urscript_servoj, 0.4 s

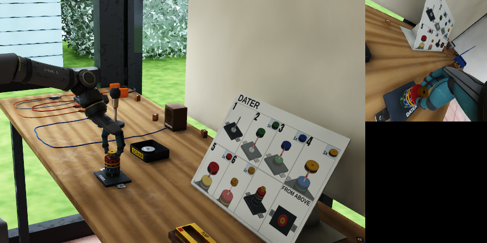R joints 32 12 23 97 -44 66 90, 469 -177 885, 0 1 -100, 13 -99 -1, 25, tips 10 19 104, 20 56 105, 4 56 105. Torso joints 370. Base. Camera -360 -1284 1459, 67 67 -33, 71 -70 4
servoj([0.5552, 0.2131, 0.4076, 1.6998, -0.7685, 1.1560, 1.5632])
rq_move(177)
set_thumb([0.010, 0.019, 0.104])
set_index([0.020, 0.056, 0.105])
set_middle([0.004, 0.056, 0.105])
set_torso([0.370])
set_base([0.000, 0.000, 0.0000])

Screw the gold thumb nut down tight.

servoj([0.7619, 0.0049, 0.3608, 1.9294, -0.1725, 0.5775, 0.2724])
rq_move(153)
set_thumb([0.012, 0.016, 0.104])
set_index([0.020, 0.061, 0.105])
set_middle([0.005, 0.062, 0.105])
